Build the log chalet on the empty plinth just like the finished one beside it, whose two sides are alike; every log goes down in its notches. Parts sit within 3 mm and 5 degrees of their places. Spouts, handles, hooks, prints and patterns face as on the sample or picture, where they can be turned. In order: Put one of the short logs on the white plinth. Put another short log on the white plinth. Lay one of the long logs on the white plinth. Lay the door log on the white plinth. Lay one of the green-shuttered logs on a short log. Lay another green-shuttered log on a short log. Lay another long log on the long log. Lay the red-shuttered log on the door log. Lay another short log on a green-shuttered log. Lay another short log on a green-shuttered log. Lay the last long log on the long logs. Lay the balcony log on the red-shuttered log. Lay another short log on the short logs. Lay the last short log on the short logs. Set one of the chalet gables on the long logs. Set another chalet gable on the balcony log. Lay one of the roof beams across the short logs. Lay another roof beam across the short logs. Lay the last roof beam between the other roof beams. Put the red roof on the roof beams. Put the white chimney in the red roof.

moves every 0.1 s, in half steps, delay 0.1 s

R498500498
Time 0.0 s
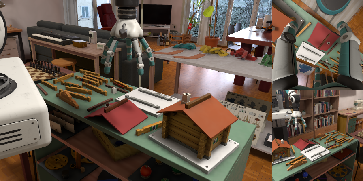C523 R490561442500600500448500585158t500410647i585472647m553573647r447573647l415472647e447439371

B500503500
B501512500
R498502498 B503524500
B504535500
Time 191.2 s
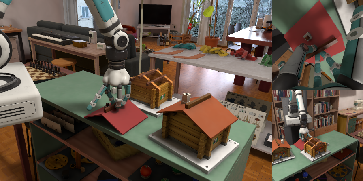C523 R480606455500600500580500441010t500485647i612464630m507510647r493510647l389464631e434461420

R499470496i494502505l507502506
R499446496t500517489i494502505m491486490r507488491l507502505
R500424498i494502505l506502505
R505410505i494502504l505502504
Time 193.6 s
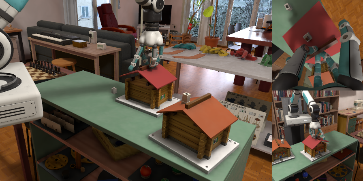C523 R513576493501600501578500438008t500488646i589471645m506510647r494510646l406469644e444471432

R498506498501500496500
R498510498501502496500
R498512498
R498514498
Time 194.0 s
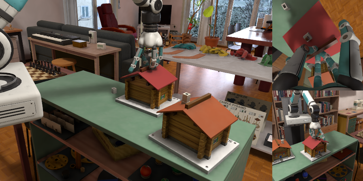C523 R513578494503600501578498437008t500488646i589471645m506510647r494510646l406469644e443471432

R500512498t500513492m495489493r505490493l496499497
R500510498t500504498m498496498r502496498l498499499
Rt500499500m500501500r500501500l499500500
R499504496
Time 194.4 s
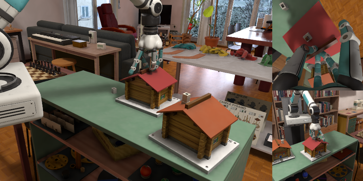C523 R513580494503600501578498437010t500487647i589471645m507510647r493511646l406469644e444471433

Rm501501500r499501500
Rt500500499
Rt500497499i504499498m502503500r497503500l497499498
Rt500493499i511497494m505506499r495506500l492497495
Rt500492499i516495490m506508499r493508500l491497493
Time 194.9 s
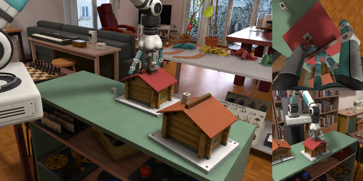C523 R513580494503600501578498437014t500485646i591470645m508512647r492512646l404469643e444471433

Rt500495501i516495489m505505500l492497494
Ri511496491m502502501r498502501l490497492
R498496498t500500501i509497493r500499501l490496491
R498484498t500501500i506498495l493498494
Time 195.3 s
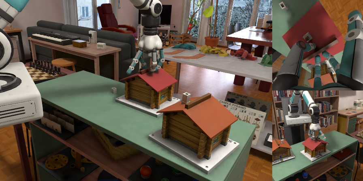C523 R513580494503600501578498437029t500478647i609465633m513518647r487519647l393465635e444471433

R496468499500498500500l496499497
R485450503500490500500l497499498
R471444511500480500500t500498500m501501500r500501500l496499497
R453464521500470500500r499502500l496499496
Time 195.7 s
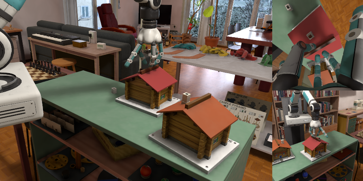C523 R511572495504600501581498441027t500479647i613464629m513518647r487517647l391465633e441469431

R439494529500464502500l497499497
R435514532498462502500
R435522532500462502500
R437524532500462502500
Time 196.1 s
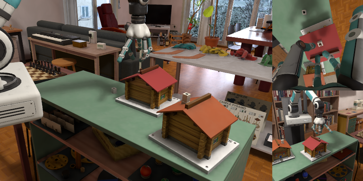C523 R498571502503600501594498465031t500477647i613464629m514519647r486519647l388464630e435466432

R437526530500462502500
R437526530500462502500
R437528530500464502500
R439536529500464502500
